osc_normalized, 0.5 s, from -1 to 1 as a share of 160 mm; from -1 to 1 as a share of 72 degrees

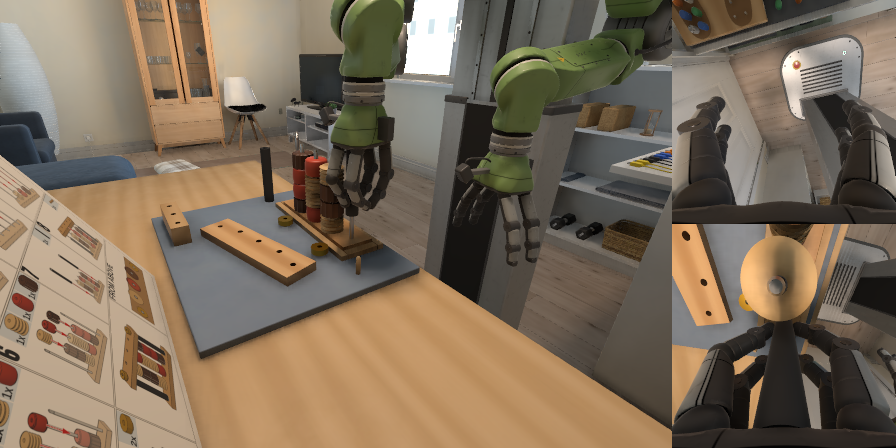R 353 94 885, 0 -1 -100, -98 -22 0, 16, tips 19 -16 147, 18 16 147, -18 6 143, -18 -7 143. L 141 197 808, 0 0 -100, -26 -97 0, 126, tips 18 74 147, 18 -74 147, -18 -74 147, -18 74 147. Base. Camera 665 528 1095, -47 -77 -43, -85 52 0

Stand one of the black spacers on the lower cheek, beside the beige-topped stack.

[-0.002, 0.000, -0.084, 0.000, 0.000, 0.000, 0.98, 0.000, -0.046, 0.018, 0.000, 0.067, 0.030, 0.000, 0.018, 0.009, 0.000, -0.015, 0.015, 0.000, 0.000, 0.000, 0.000, 0.000, 0.000, -1.00, 0.000, 0.000, 0.000, 0.000, 0.000, 0.000, 0.000, 0.000, 0.000, 0.000, 0.000, 0.000, 0.000, 0.000, 0.000]
